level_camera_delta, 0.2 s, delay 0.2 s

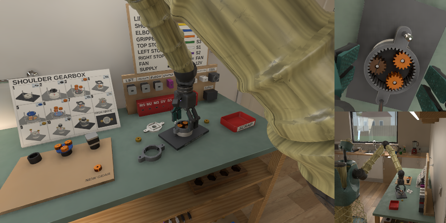R 64 379 604, 0 100 0, -63 1 78, 92. Camera 1263, -2 47 88, 100 3 0

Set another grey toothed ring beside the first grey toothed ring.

R500513500500500500500
